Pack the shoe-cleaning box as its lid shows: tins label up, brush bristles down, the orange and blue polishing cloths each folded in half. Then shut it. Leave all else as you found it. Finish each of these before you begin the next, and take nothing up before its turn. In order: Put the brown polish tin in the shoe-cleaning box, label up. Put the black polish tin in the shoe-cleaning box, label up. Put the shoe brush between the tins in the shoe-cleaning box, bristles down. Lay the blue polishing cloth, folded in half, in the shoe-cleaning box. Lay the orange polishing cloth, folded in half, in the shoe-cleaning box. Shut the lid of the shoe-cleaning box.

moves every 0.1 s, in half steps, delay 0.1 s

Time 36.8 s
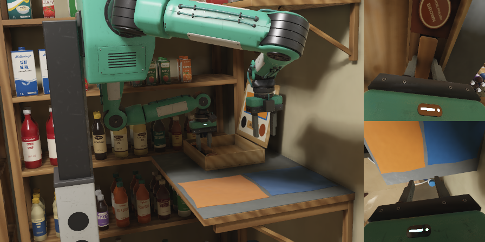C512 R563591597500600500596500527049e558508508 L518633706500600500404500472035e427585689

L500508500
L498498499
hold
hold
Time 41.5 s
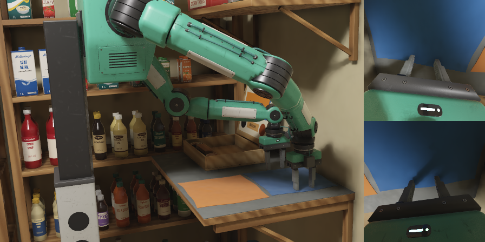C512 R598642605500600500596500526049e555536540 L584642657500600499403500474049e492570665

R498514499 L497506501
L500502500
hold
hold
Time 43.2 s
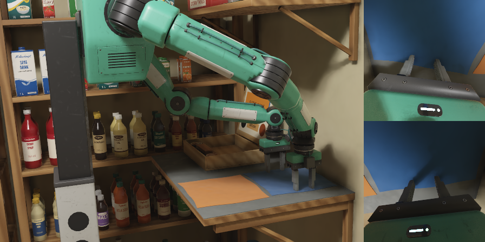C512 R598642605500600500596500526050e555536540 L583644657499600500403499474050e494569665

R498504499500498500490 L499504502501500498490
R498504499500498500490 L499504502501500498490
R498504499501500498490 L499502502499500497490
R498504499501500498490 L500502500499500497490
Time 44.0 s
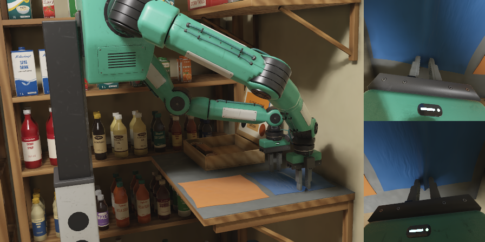C512 R598643605500600500596500527021e555536540 L583644657500600500404500474019e493569664

R498502499500500500490 L499502502499500497491
R498500499498500499494 L497500501499500497494
R498500499498502499494 L497500501500500500495
hold
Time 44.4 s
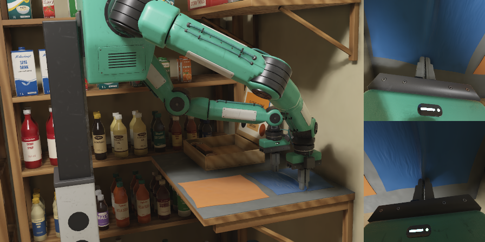C512 R598643605500600500596500527003e555536540 L584644657500600500404500473000e493569665

hold
hold
hold
L500490500
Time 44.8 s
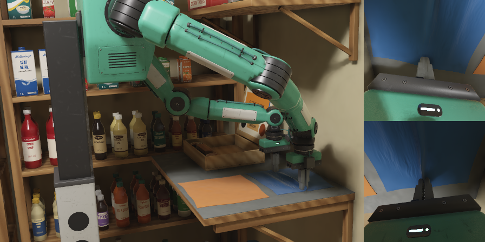C512 R598642605500600500596500526003e555536540 L584644657500600500404500473000e493569665

L500484500500500500540
L500486500500500500540
L498494499500500500540
L498502499500500500529
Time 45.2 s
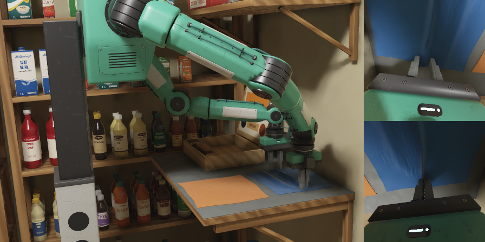C512 R598643605500600500596500526003e555536540 L584642657500600500404499473037e493569665

L497508501
L499512502
L499512502
hold
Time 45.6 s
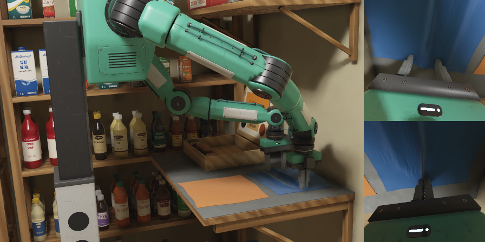C512 R598642605500600500596500526003e555536540 L584644657499600500404499473055e494568665

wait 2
L497504501
L497506501500500500491
hold
L497506501498502499490
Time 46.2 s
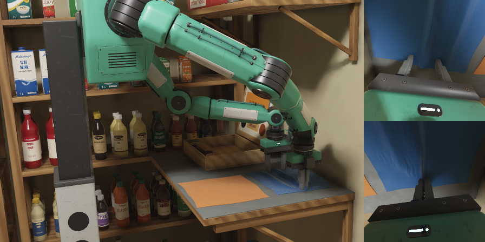C512 R598642605500600500596500526003e555536540 L584644657499600500404499474047e495568664

L497506501498500499500
L497506501501498498490
hold
L497506501500500500492
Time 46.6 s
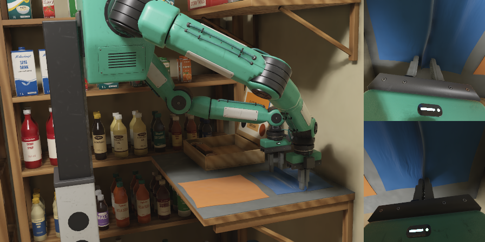C512 R598642605500600500596500526003e555536540 L584644657499600500404499473028e495568664

hold
L497506501498500499490
hold
L496506503500500500496
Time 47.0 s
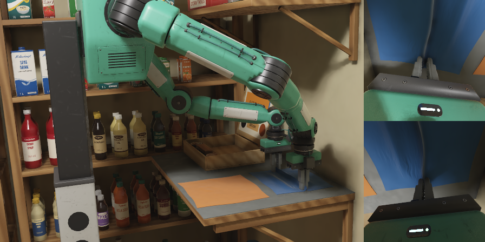C512 R598642605500600500596500526003e555536540 L584644656499600500404499473012e495568664

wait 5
L496504503
hold
L496502503
hold
L496502503500502500495
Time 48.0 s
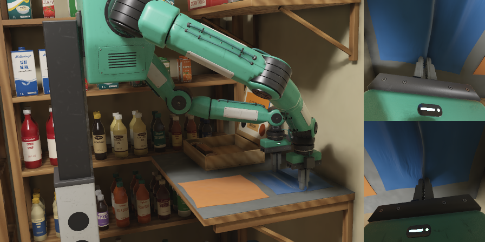C512 R598643605500600500596500526003e555536540 L584644656499600500404499473007e495568664

hold
hold
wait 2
R499474502501500494500 L496474500501500494500
R498444503505500487500 L496444500503500486500
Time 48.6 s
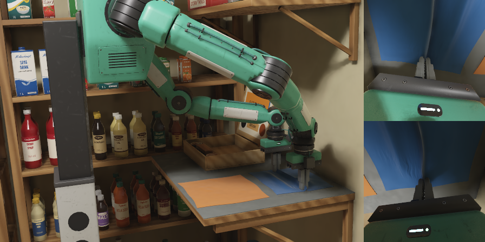C512 R598643605500600500596500526003e555536540 L584644657499600500403499474003e495568664

R495416502505500482500 L492416498505500480500
R487400499505502478500 L489396496504502477500
R479390497505502478500 L480388495502502476500e454526500
R471390498505500480500e508440445 L470388497499500477500
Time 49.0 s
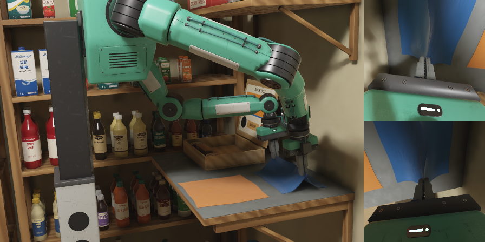C512 R597626605513599503596487526003e558526528 L584628656513599502404513475003e484575666

R463398505506500481500e505448455 L461396504498500478500
R455410516507500483500 L452410517499500481500
R439438544508500490500 L436440545502500488500
R423468572509498496500 L423468572506498494500
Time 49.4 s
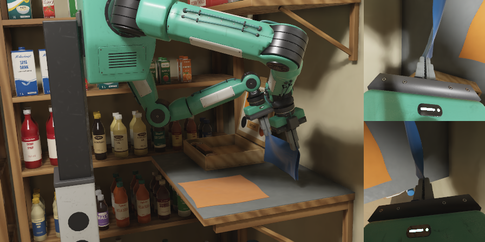C512 R590604606528596508593471524003e559515517 L576605656529596502407529475003e472581667

R416490588510498499500 L416490588508498498500
R416498593510498499500 L413500594509498500500e425516548
R415500590511496501500 L414502592509498500500e425512545
R414500589511496501500 L413500591511496501500
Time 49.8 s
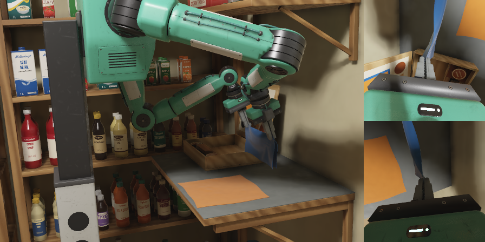C512 R572600623530594516592467523003e561519526 L559601674532595507409533476003e456585677

R414500589512498500500e499532575 L414500589511496501500
R415498590512498500500 L414500589509498500500
R416498588511496501500 L416502588509498500500
R416500588511496501500 L415500590510498499500e412486543
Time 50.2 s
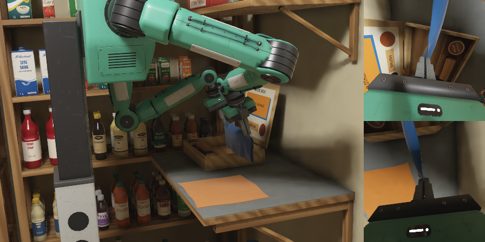C512 R554600643529593524591466522003e560526542 L540601694531594515409534476003e437586688

R416500588512498500500 L415500587510498499500e411482537
R416498588512498500500 L415500587511496501500e411476540
R418498585512498500500 L418500585509496500500e415472537
R426502583512498500500 L427502581509498500500e422470530
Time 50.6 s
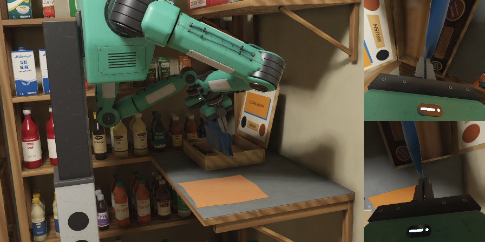C512 R535600663528591532591465521003e555534561 L521602714531593522409536477003e417582697

R456514571508498502500 L456514571e452478524
R492528555505498503500 L492528555503498502500
R532544536501498503500 L531544538501498503500
R561554522498498503500 L562552525498500503500
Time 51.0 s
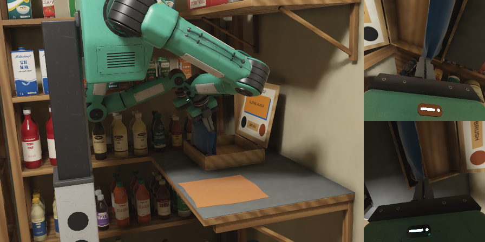C512 R525603680526589538591464520003e548540575 L511605730530592526409536477003e406577703

R574556516497498505500 L573554518495502504500
R571556517497500505500 L572554515495500504500e580512504
R568554517497500505500 L569552516494500503500e581510499
R566552516496500507500 L566552516493500505500e583506503
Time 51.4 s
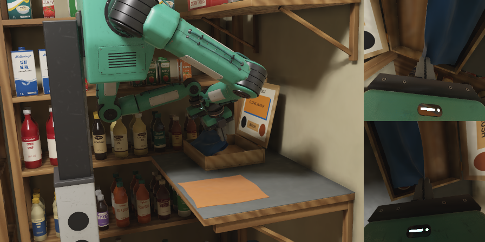C512 R540617685523591536592468522003e546541578 L526618736526594523408532476003e421580705

R563550515494500506500 L565550515493500505500e582502505
R561548514495500504500 L564548513495502504500e579498503
R556546511498500503500 L557544513496500503500
R550544509 L550542509
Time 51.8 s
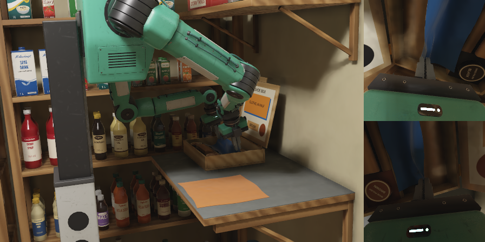C512 R554628690518593532594474523003e542542585 L540630740523596518407527475003e438580706

R540536506 L541534509500500500500
R531526506500500500506 L533526507500500500510
R522516505 L521516503501500498506
R512506502501500498514 L513506501501500498507
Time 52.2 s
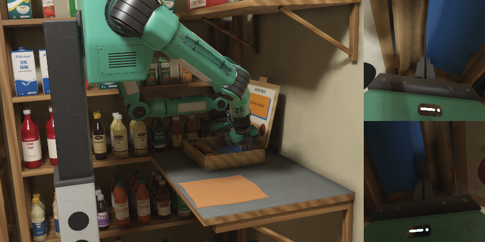C512 R564637692517593532594475523003e536544593 L550639743522596516407525474010e450579706

R506498497 L507498499
R504496497 L505492498
R508486498 L507482499
R507470499 L506468501
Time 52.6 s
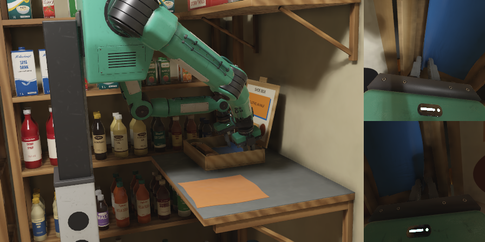C512 R567638693517593532594474523017e534544595 L552640743522596517407526475017e452578706

R495448497 L495450497
R482432492 L481434494
R478434490 L476434494e487500507
R480444491 L481444494
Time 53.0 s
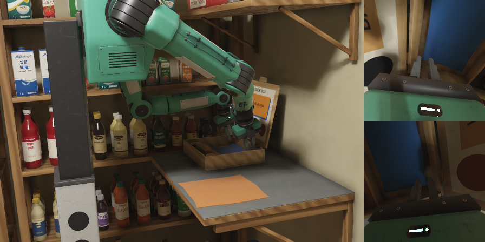C512 R566628693518593532594474523017e541540590 L552630743522596517407526475017e450578708

R489466496 L488468493
hold
hold
hold
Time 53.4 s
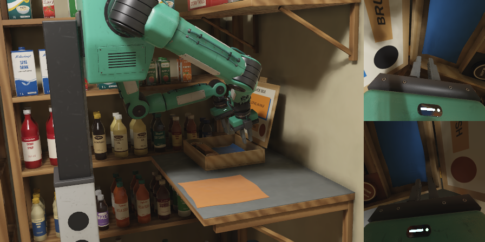C512 R564620692518593532594474523017e545537587 L549622742522596517407526474017e448578709

hold
hold
R498496495 L497496496
R498496492 L498496495
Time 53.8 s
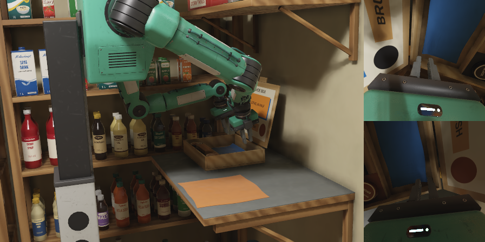C512 R564621692518593532594474523017e545537587 L549622742522596517407526474017e448578709

L498496495
hold
hold
R488498464497500501504 L497488498
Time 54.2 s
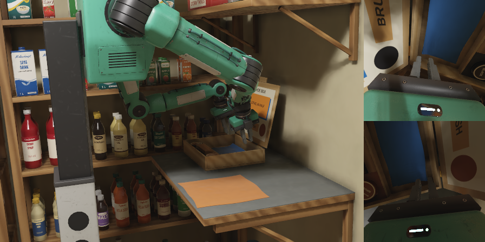C512 R564620691518593532594474523017e545537586 L549622742522596517407526474017e448578709

R477498426494500499508 L496482495502502501533
R473498396494502499500 L485480482506504497500
R468498381493504501505 L471480466510506494500
R462498376490502501500 L454478442514510492500
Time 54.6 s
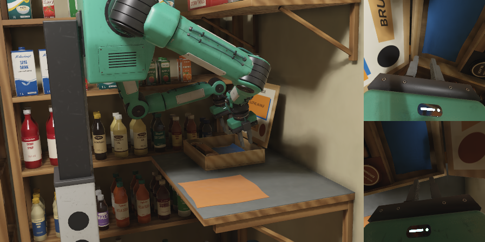C512 R560620678518594528594475524025e550537574 L548619741523596518407527476040e446578709

R462498376488502500504 L444474420518512489500e423516470
R464498377491502500500 L436474402517512491500e419516460
R463498374490502501505 L432476389513510493500e423512457
R464498372490504501500 L436482382506508497500e435512452
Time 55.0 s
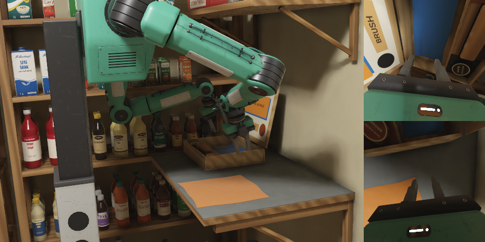C512 R553620651519596522594476524034e555536552 L537614724531591527407536488050e429581703

R466500373489504499504 L439490379502506501500
R465500375488502500500 L442502374499500506500
R464500377490502501505e492482411 L449512373495496509500
R465500375490502501500 L460522370490494513500
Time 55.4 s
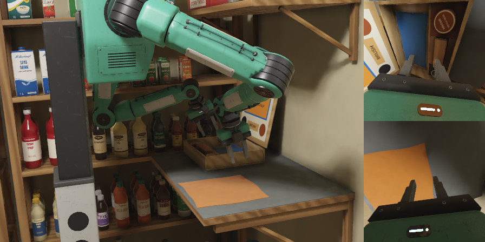C512 R545620623520597514595477523043e555534530 L523612697532590528407536493050e416584691

R464504377489502503500 L471532367488494518500e516516410
R466520389487502511500 L487540367484492521500e533514404
R468534409488502521500 L500544369480492523500e547512407
R477540439490502526500 L511546373477494524500e556508412
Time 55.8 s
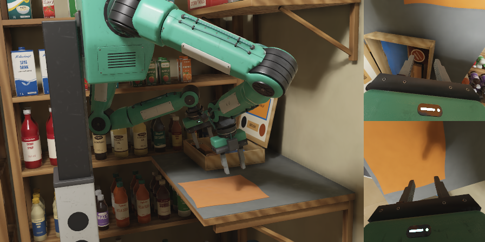C512 R538622596516598506596483524048e552530511 L517619667520596521404523485050e418587672

R485536466492500523503 L515546383474494522500e555502418
R491520488495500513500 L516536406476494519500e545498436
R494504499 L512524433482496513500e534496455
R496498503 L506512464488498505500
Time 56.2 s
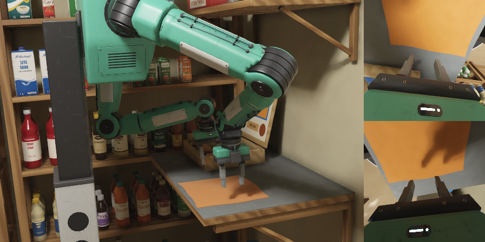C512 R535629587501600500597499523051e550529507 L521629642502600505403504478050e429588654

hold
hold
L496498503
hold
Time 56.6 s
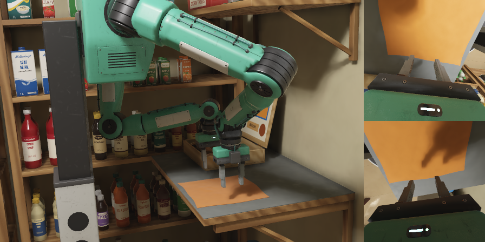C512 R534629587500600500597500523051e550529507 L522630637500600500403500477050e431587651

hold
L498500503
R497500505 L499500506
L497500505
hold
